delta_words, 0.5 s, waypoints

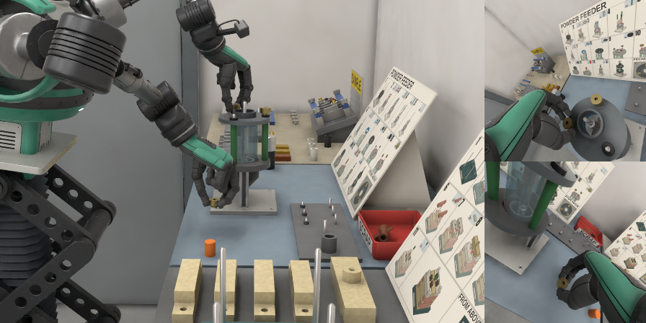R -52 415 1249, -1 100 0, 100 1 -1, 14, tips 14 33 124, 23 62 125, 6 60 125, -10 43 56, -22 42 51. L -14 260 1442, 1 100 1, -60 1 -80, 23, tips 15 -27 125, 24 -66 125, 7 -66 125, -10 -40 66, -21 -39 59. Base. Camera 475, 0 26 97, 100 -1 0

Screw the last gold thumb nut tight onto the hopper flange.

R right 0 close 13t502517495i499490497m500493497r500500500l500500500 L right 0 tipaway 0 close 21t500495499i500508500m500507500r500500500l500500500 B500500500
